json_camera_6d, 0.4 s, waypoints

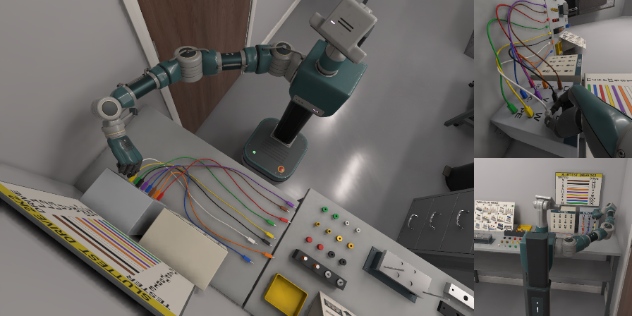R -372 51 824, -40 76 51, 85 52 -11, 0, tips 18 37 123, 16 58 124, 6 45 62, -10 43 56, -22 42 51. Base. Camera 1003, 6 -29 -95
{"arm": {"position": [-0.372, 0.051, 0.824], "rotation": [0.348, -0.386, 0.854, 0.846, 0.522, -0.108], "gripper": 0.000, "thumb": [0.018, 0.037, 0.123], "index": [0.016, 0.058, 0.124], "middle": [0.006, 0.045, 0.062], "ring": [-0.010, 0.043, 0.056], "little": [-0.022, 0.042, 0.051]}, "base": [0.000, 0.000, 0.000]}

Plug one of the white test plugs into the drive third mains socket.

{"arm": {"position": [-0.370, 0.050, 0.826], "rotation": [0.349, -0.384, 0.855, 0.845, 0.523, -0.110], "gripper": 0.000, "thumb": [0.020, 0.062, 0.112], "index": [0.021, 0.034, 0.113], "middle": [0.006, 0.044, 0.063], "ring": [-0.010, 0.043, 0.056], "little": [-0.022, 0.041, 0.051]}, "base": [0.000, 0.000, 0.000]}
